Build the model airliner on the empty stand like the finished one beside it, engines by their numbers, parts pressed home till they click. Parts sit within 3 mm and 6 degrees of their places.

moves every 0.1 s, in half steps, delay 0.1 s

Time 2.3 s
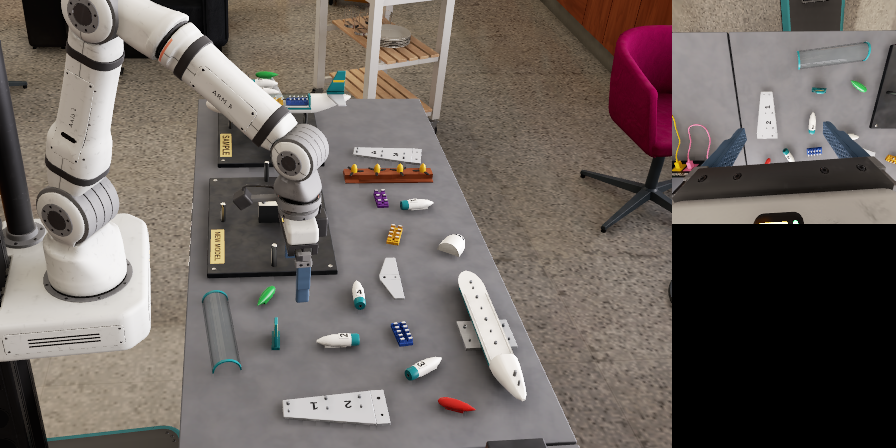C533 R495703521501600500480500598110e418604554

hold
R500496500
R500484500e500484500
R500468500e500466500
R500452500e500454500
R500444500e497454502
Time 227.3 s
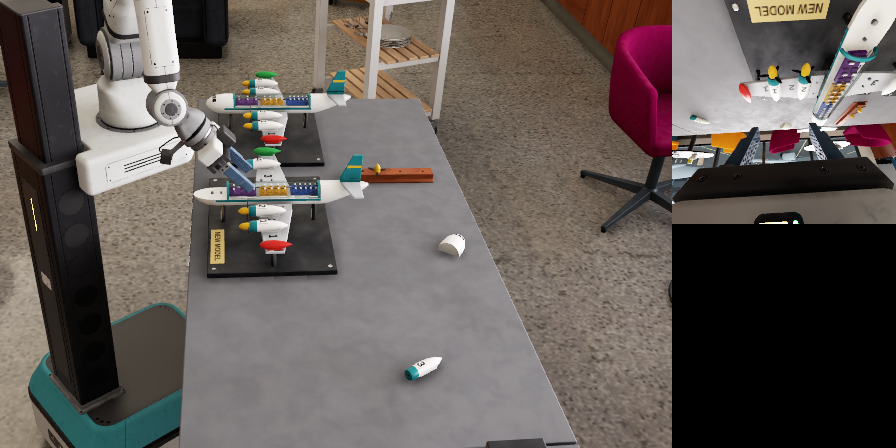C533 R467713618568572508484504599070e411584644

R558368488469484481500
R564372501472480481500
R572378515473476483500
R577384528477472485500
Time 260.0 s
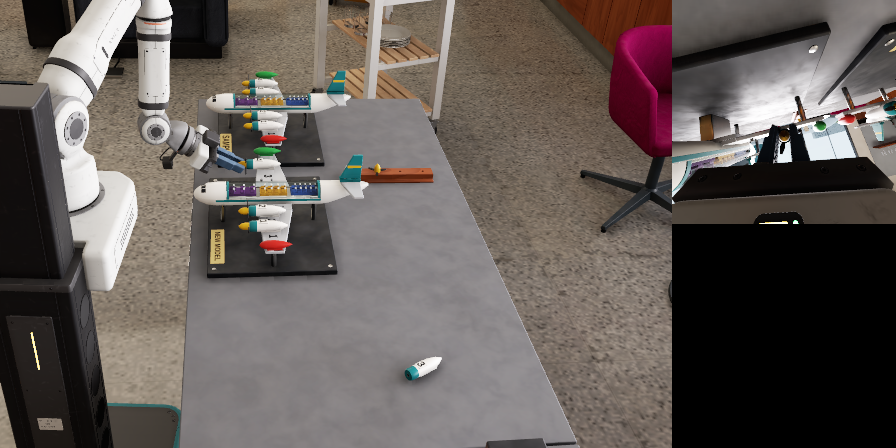C533 R455745683583552521487482597015e408621672

R508500501
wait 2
R502500499
R497498500
R496498498
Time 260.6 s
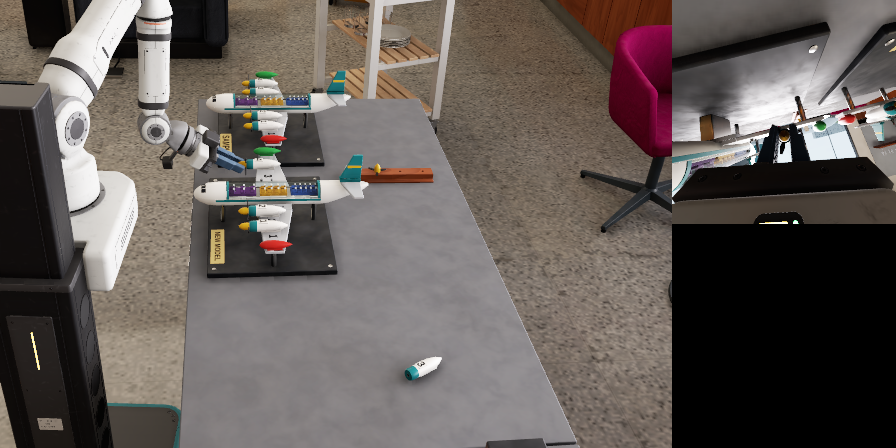C533 R455745683583552521487482598015e407621673

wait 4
R499498498
R500498500500502500512
hold
hold
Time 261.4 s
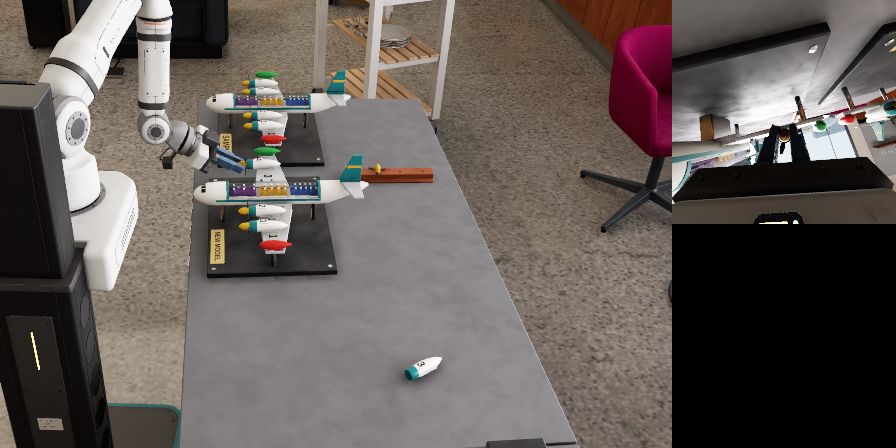C533 R455745683583552520487482598015e407621673

hold
hold
hold
R488484497502500499514
R483464493503502498500
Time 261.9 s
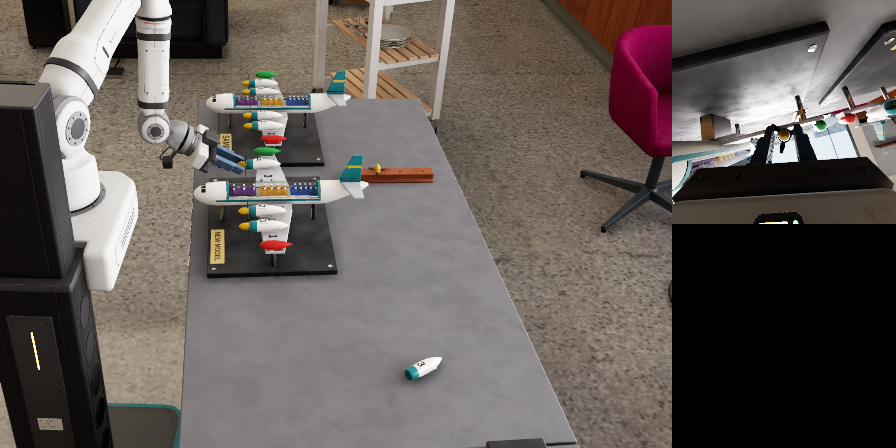C533 R455745683583552520488482598027e407621673

R501432484512512496500
R535412473524524495500
R566408448533542494500
R580416423535554494500
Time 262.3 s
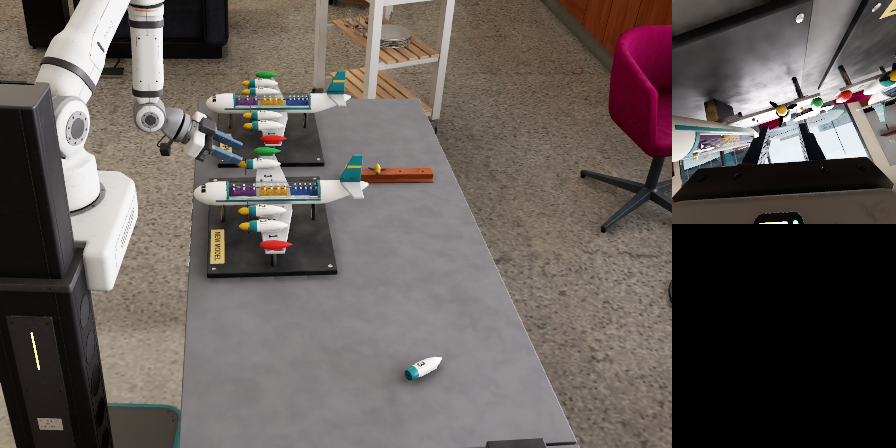C533 R456733680585549518495474596041e404611666

R581434407537562493500
R576448401536566492500
R568460399537568490500
R556466400537568490500
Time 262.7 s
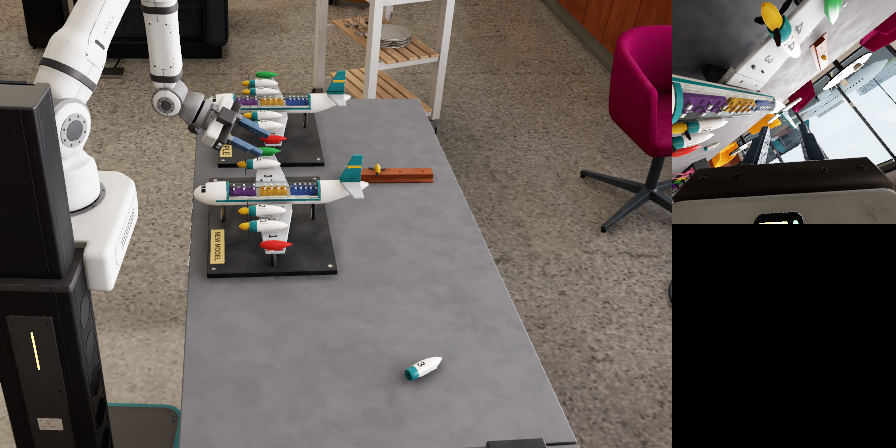C533 R472719663590544493531450581041e411602653

R548472402538568488500
R541478406537568486500
R533482412538566485500
R525484418539566482500
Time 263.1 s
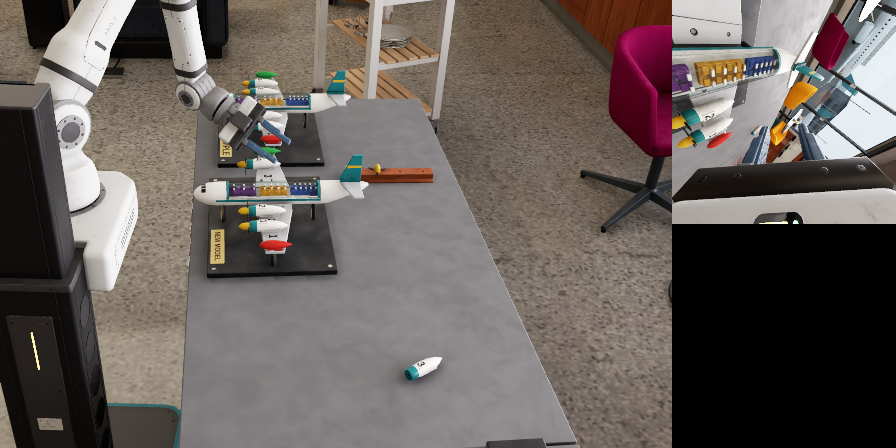C533 R483713643582543463556429543041e417598644

R518486426538566480500
R515488432538566480500
R511490440538566478500
R509492447539566475500
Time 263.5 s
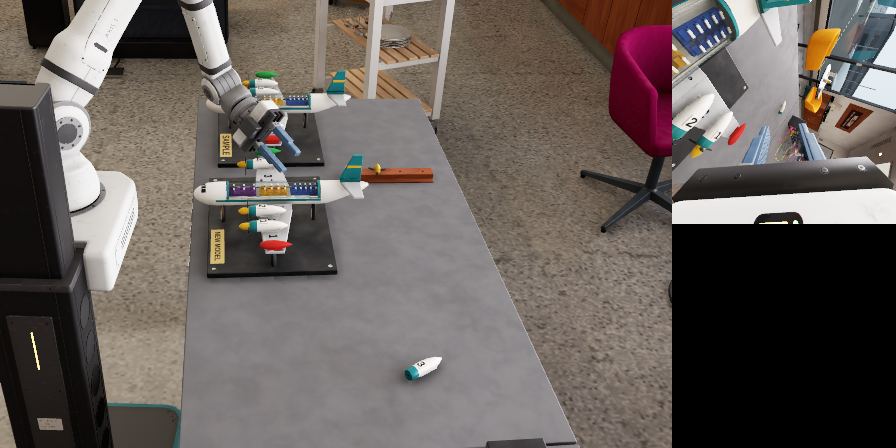C533 R487710627565547440555417494041e422597637

R506496457539566475500
R507496465539566475500
R509496474537566473500
R510498483536566472500
